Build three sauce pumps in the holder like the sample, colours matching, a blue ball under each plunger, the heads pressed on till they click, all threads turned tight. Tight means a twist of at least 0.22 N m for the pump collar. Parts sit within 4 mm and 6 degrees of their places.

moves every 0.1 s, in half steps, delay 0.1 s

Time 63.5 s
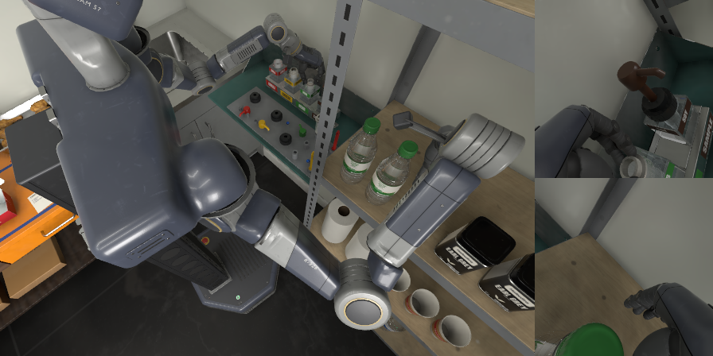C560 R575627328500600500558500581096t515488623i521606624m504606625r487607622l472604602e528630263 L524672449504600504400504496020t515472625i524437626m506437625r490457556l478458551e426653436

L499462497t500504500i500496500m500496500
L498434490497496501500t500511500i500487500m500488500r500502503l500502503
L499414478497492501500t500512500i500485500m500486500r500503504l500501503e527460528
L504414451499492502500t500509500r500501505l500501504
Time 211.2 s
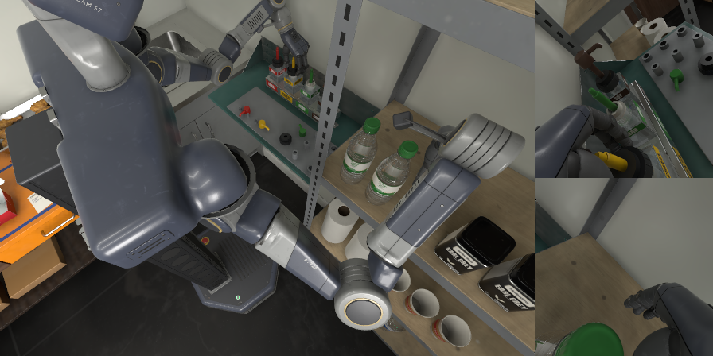C560 R575627328500600500558500581096t515488623i521606624m504606625r487607622l472604602e528630263 L509673466499600499424500565041t515483625i523427625m506428625r490457556l478459551e441645436

L496502498500408500500t500503500i500497500m500496500
L496498498501400498500
L496496498500398500500
L499498497500398500500
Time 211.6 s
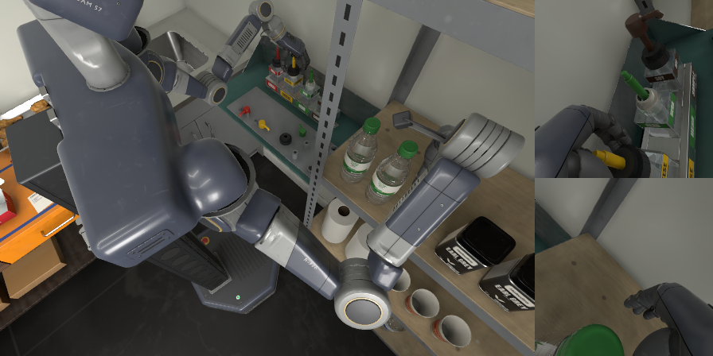C560 R574627328500600500558500581096t515488623i521606624m504606625r487607622l472604602e528630263 L509673466499600499400499497047t515486625i523424625m506424625r490457556l478459551e434659424

L501498498500400500500
L500500500500400500500
L497500501500398500500i500499500m500499500r500501501l500500501
L498498499500398500500t500499500r500502504l500501503
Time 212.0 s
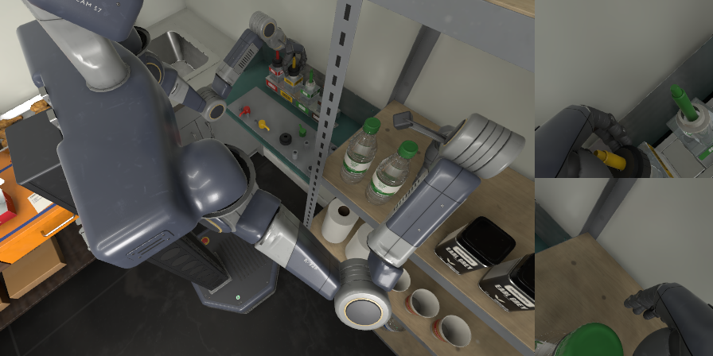C560 R575627328500600500558500581096t515488623i521606624m504606625r487607622l472604602e528630263 L509673466500600499430499428048t515486625i523424625m506424625r490457556l478459551e435664414

L498498499500398500500l501503504e539486491
L498500499501398503500t500498500r500501507l501502505
L497500501501398503500r500501505l500501503
L497500501500398500500r500500504l500500502
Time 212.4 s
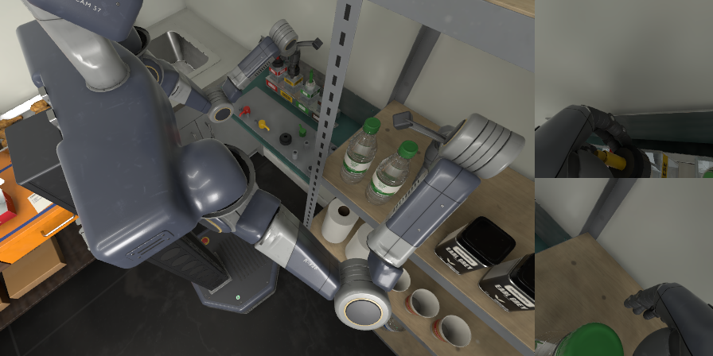C560 R575627327500600500558500581096t515488623i521606624m504606625r487607622l472604602e528630263 L509673466501600500500500400047t515485625i523423625m506423625r490459563l479461556e445660412

L498498499500422500500r500500502l500500502
L496498498499462502500r500500502
L496498500l501500502
L496498500500500500500
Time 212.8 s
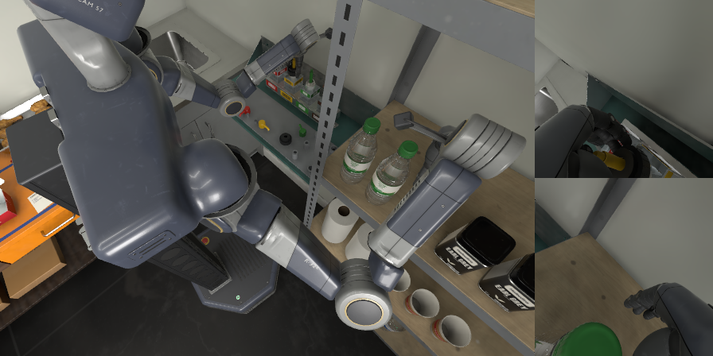C560 R575627327500600500558500581096t515488623i521606624m504606625r487607622l472604602e528630263 L509673466501600500535500406047t515485625i523423625m506423625r490460565l478461558e452655412

Lr500500501l500500501
L498500499500502500500t500495500i500505500m500505500l500500501
L498500499500506500500
L497502501500530500500t500495500i500505500m500505500
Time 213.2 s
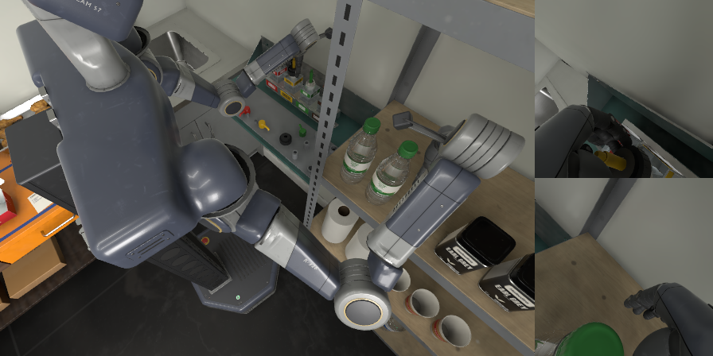C560 R575627327500600500558500581096t515488623i521606624m504606625r487607622l472604602e528630263 L509673466500600500533500406042t515482625i523425626m506426625r490459566l479461559e452655412

L496502500498568499500i500501500m500501500
L496500500498592499500t500489498i500504499m500504499r500500498l500499498
L496500500500600500500t501481496i499508498m500508497r500500497l501500497
L496500500500602500500t501479495i499510498m500509497
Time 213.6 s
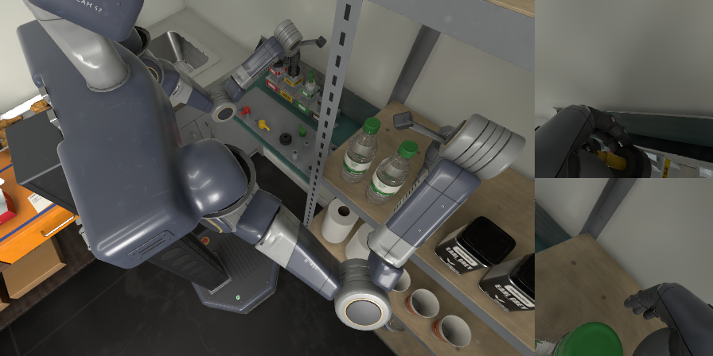C560 R574627327500600500558500581096t515488623i521606624m504606625r487607622l472604602e528630263 L509673466500600499473499404039t516480624i524426625m506426625r490459565l479461558e441662412

L497500501500602500500i499511498m500511497r500500497l501499497e454512519
L497500501501602498500t500480495r500500497l501499498
L497500501499602497500l500500498
L497500501498602499500r500500497l500500498
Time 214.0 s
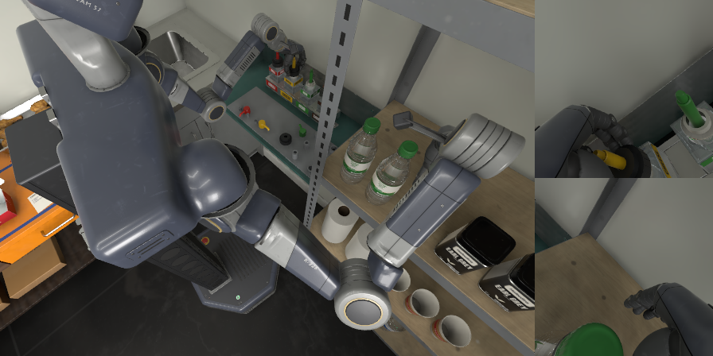C560 R574627327500600500558500581096t515488623i521606624m504606625r487607622l472604602e528630263 L509673466500600499413499450038t516480624i524427625m506427625r490460561l479460555e433664417

L497500501500602500500
L498500499500602500500r500500497l500499498
L496500498500602500500
L496500500498602499500
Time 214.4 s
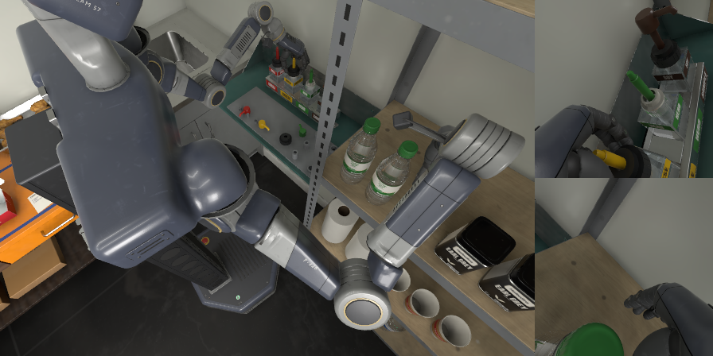C560 R574627328500600500558500581096t515488623i521606624m504606625r487607622l472604602e528630263 L509673466499600500403499525038t516480624i524427625m506427625r490460558l479460553e435655429

L497500501498602499500m500510497r500499498l500499498
L496498498500578500500
L496498498500538500500
Lr499499499
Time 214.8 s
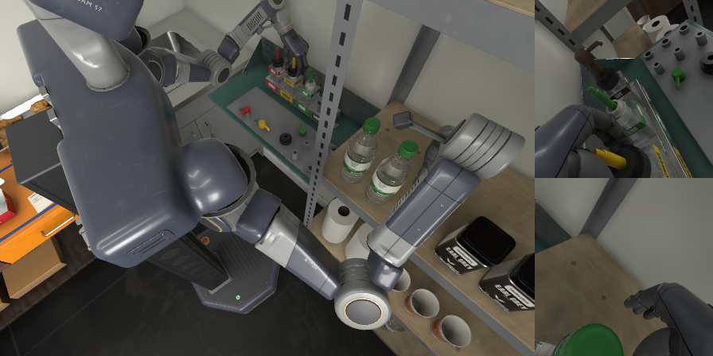C560 R575627328500600500558500581096t515488623i521606624m504606625r487607622l472604602e528630263 L509673466499600500430500572038t516480624i524427625m506427625r491459556l478459551e441643437

hold
hold
hold
hold
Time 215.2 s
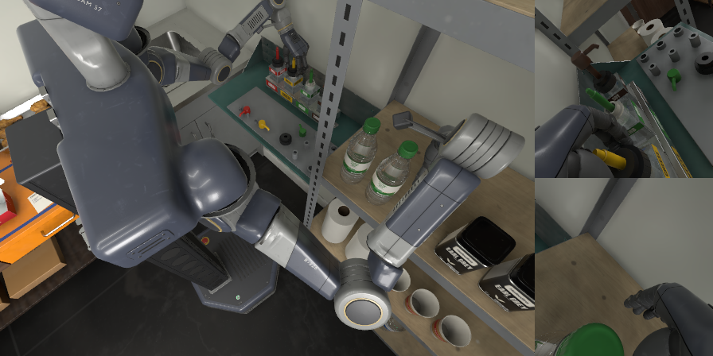C560 R574627328500600500558500581096t515488623i521606624m504606625r487607622l472604602e528630263 L509673466499600500430500572038t516480624i524427625m506427625r490458556l478459551e441643437

L498498499500496500500t500485497i499508499m500508498r500499500
L498498499500488500500t500495499i500503499m500503499
L496500500500454500500t500501500i500499500m500499500r500501500
L496500500502418501500t500502500i500498500m500498500r500501500
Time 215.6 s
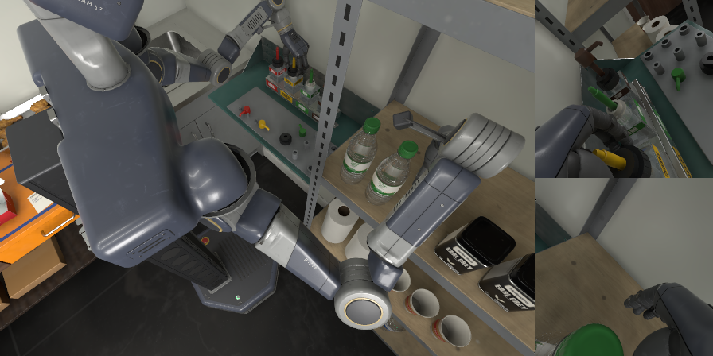C560 R575627328500600500558500581096t515488623i521606624m504606625r487607622l472604602e528630263 L509673466499600500420500560040t515481624i524426625m506426625r490458556l478459551e439647435

L496500498502402501500t501503500i500496500m500497500
L498500499500398500500
L498498499500398500500m500498500
L498498499500398500500t500501500
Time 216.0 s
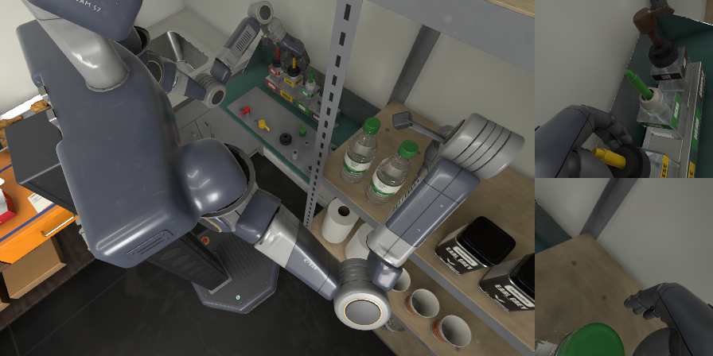C560 R574627327500600500558500581096t515488623i521606624m504606625r487607622l472604602e528630263 L509673466499600500401499488046t516484624i524422625m506423625r490459556l478459551e433660423

L499500497501400498500r500501502l501502502
L498500499500400500500i499500500r500501506l500502505
L498498499500398500500t499500500r500501505
L498500499500398500500
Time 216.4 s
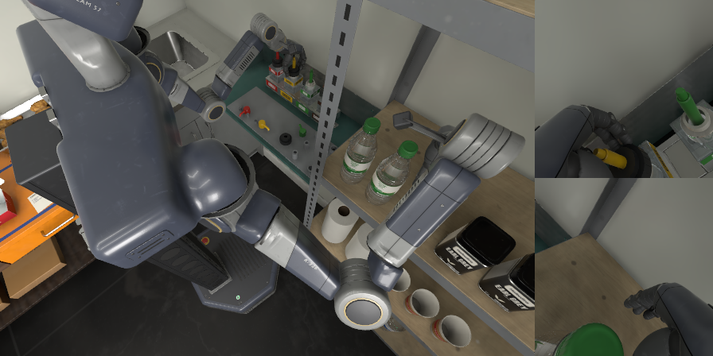C560 R574627327500600500558500581096t515488623i521606624m504606625r487607622l472604602e528630263 L509673466500600499437500422047t516484624i524422625m506422625r490460561l478461555e435664414

L498500499499398502500r500500502l501500502
L500500500499398502500r500500502
L500500500501398503500r500500502l501500502
L498498499501406503500r500500502l500500502
